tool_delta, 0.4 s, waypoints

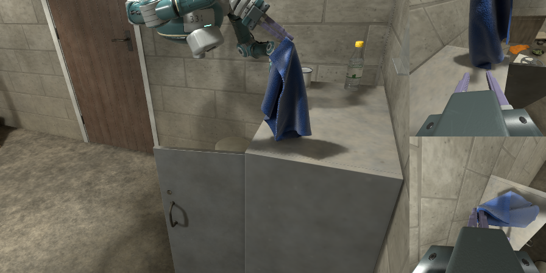R 230 193 893, 76 59 -26, -61 79 -1, 3. L 274 414 1042, 2 47 -88, -100 0 -2, 40. Camera 1435, -3 49 87, 100 7 0

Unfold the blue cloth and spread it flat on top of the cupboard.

R500501500500500501497 L500500500
